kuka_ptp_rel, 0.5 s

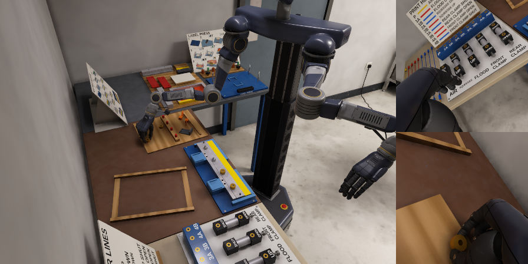R joints 27 28 16 59 22 -62 -55, 534 -430 23, 0 0 -100, 99 10 0, 9, tips 15 30 124, 15 64 125, 6 44 68, -9 40 60, -21 39 54. L joints 26 87 90 72 -54 -107 -115, 401 559 274, 0 0 -100, -92 38 0, 96, tips 15 12 123, 21 -106 124, 4 -106 125, -13 -107 122, -28 -104 102. Torso joints 734. Base. Camera 1257 632 1014, -58 -55 -60, -68 73 -1

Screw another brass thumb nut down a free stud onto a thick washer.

R: PTP_REL {A1 -2.82, A2 -3.00, A3 -0.86, A4 10.99, A5 -1.59, A6 -6.05, A7 6.39}
R: GRIP(0.0)
R: SET_middle({middle_x 0.1, middle_y 0.1, middle_z -3.2})
R: SET_ring({ring_x 0.0, ring_y 0.8, ring_z -1.9})
R: SET_little({little_x -1.1, little_y 1.7, little_z -2.9})
L: PTP_REL {A1 0.05, A2 -0.01, A3 0.01, A4 -0.02, A5 0.00, A6 -0.02, A7 -0.03}
